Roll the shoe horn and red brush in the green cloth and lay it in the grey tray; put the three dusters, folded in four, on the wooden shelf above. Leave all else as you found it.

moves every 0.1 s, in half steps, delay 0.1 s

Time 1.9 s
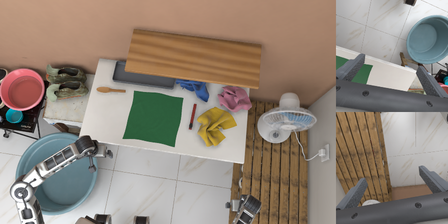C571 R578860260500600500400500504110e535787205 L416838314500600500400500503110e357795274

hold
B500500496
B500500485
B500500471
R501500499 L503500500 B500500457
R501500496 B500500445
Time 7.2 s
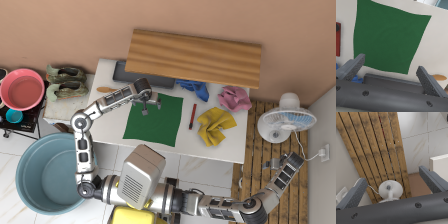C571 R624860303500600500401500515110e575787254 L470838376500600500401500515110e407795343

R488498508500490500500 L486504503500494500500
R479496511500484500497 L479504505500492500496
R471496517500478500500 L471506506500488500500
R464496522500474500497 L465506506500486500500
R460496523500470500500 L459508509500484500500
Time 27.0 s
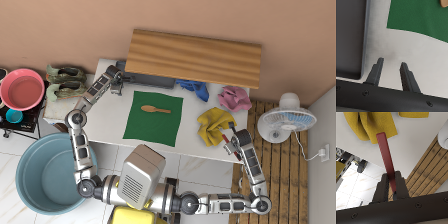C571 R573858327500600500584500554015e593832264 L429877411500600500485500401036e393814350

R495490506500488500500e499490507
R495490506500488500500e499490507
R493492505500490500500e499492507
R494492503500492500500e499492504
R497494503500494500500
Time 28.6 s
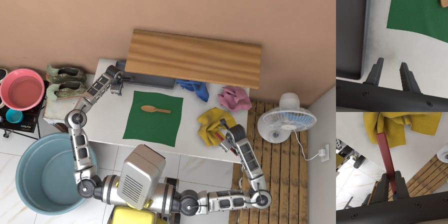C571 R566855331500600500573500569015e593828270 L429877411500600500485500401036e393814350

R436508534500486500500
R434508537501484501500
R432510539501484501500
R432510539500484500500
R432510539500484500500
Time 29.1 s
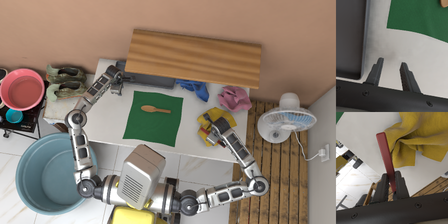C571 R548857341500600500561500579015e588822287 L429877411500600500485500401036e393814350

R431512540501484501500
R434512540501484501500e467484560
R435512541500484500500e465486560
R434512543500484500500e460486559
R433514544501484501500e456492560
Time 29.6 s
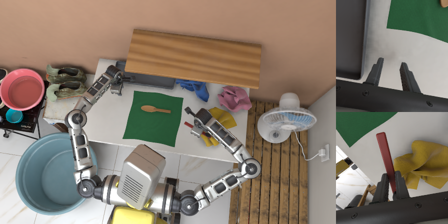C571 R532860351500600500550500587015e581819301 L429877411500600500485500401036e393814350

R431516546501484501500
R430518547500484500500
R430520550500482500500
R430520550500482500500
R433522550501484501500
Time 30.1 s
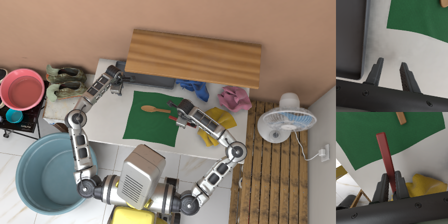C571 R513864364500600500536500593015e567818317 L429877411500600500485500401036e393814350

R434522548501484501500
R438522544501484501500
R443520542500486500500
R449520538500490500500
R455518532503492500500
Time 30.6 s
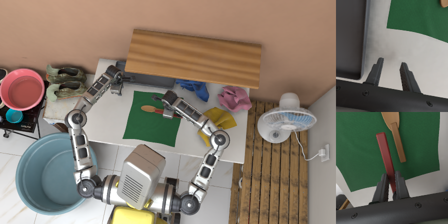C571 R496870376500600499522501598015e550821329 L429877411500600500485500401036e393814350

R462518524503494500500
R466516523500496500500
R468516520
R471514517501498501500
R475512515501496501500
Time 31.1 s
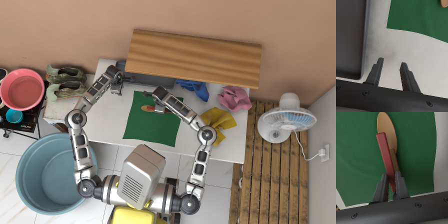C571 R486875383500600500517500599015e538824334 L429877411500600500485500401036e393814350

R481512512
R486510509
R490506505
R494504503
hold
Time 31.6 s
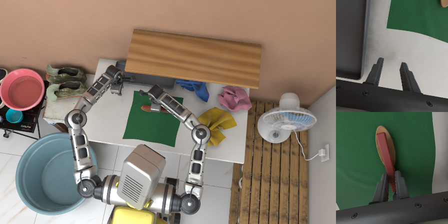C571 R481878386500600500515500599015e533825336 L429877411500600500485500401036e393814350

hold
hold
R500502500
hold
R500506500
R500508500
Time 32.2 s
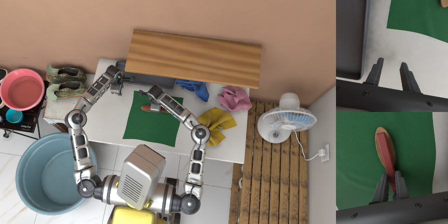C571 R480879386500600500515500599015e532826336 L429877411500600500485500401036e393814350

R500508500
R500508500
hold
R500504500
hold
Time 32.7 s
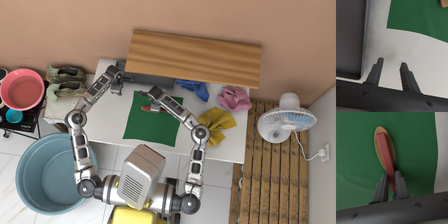C571 R480880386500600500515500599015e532827336 L429877411500600500485500401036e393814350

R500502500500500500510
R499500499500500500508
hold
hold
R500500500500500500507
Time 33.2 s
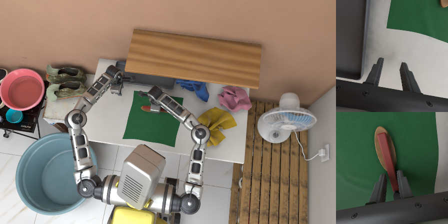C571 R480881386500600500515500599023e532827336 L429877411500600500485500401036e393814350

hold
hold
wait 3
R500494500
R500488500500500500503
R500478500
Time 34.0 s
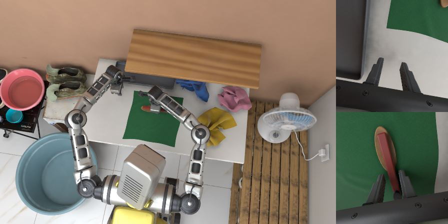C571 R480880386500600500515500599030e532827336 L429877411500600500485500401036e393814350

R503474500
R510478504
R523486507
R553494519 L506500500
R578500530 L514500499
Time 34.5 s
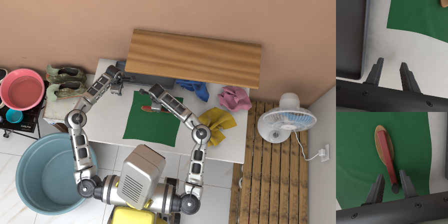C571 R484875387500600500515500599033e535824335 L429877411500600500485500401036e393814350

R578504533 L527500500
R564504531 L537502501500500500497
R554506527 L543502501
R547508526 L545502501
R542512525 L543502501503498500500
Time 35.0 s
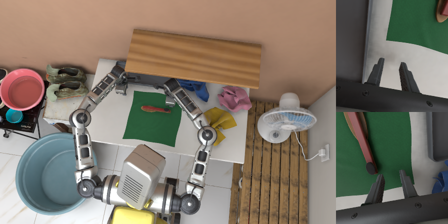C571 R502876396499600500515500599033e540826334 L438877411500600500485499401033e400815351

R537516525 L538504500
R528518520 L534504501500500500500
R519516517 L531504501
R510512512 L524506500
R505508507 L521506500
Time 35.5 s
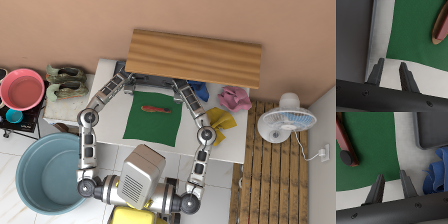C571 R509880401499600500515500599033e539828335 L447878412500600500486500401033e406816352

R502504504 L518508501
L518508501
L513508501
L510508501
hold
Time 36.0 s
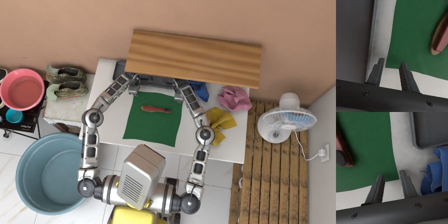C571 R510881402499600500515500599033e538829335 L451880412500600500485500401033e411818353

L501502501
hold
hold
R500502497499500499497 L500504497500500500497
R498504496499500499496 L500506497
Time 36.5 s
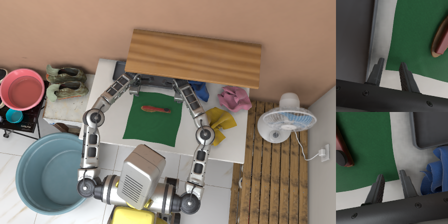C571 R510881402500600500515500599031e538829335 L452881412500600500485500401033e411818353

R497508494500500500500 L498508496
R500512494 L500510494
R500512494 L500512494
R499510499 L500512497
R499508501 L499510499
